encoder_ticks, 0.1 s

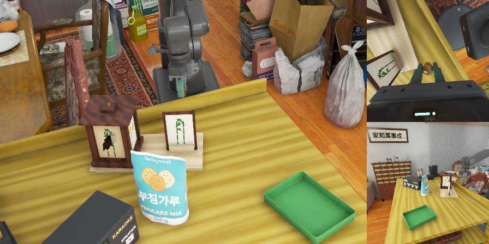R joints 0 10 104 1 66 -69, 383 -52 1015, -1 0 -100, -93 36 1, 25. Torso joints 414. Camera 1730 -189 1906, -80 8 -60, 15 99 -8
2045,2167,3234,2057,2800,1261,25,414

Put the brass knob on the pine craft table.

2045,2222,3289,2057,2690,1371,22,414
